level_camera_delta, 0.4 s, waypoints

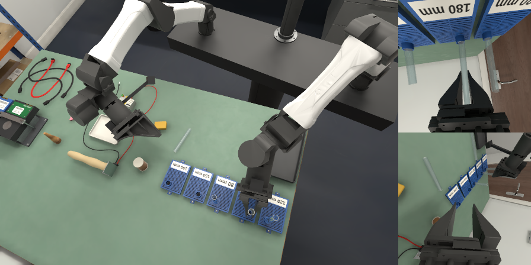R -187 592 282, 55 62 -55, 32 -77 -55, 37. L 71 641 56, -23 45 -86, 96 -6 -28, 13. Camera 731, -9 90 42, 99 10 0

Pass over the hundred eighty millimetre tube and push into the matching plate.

R500500500 L498503499499500502490
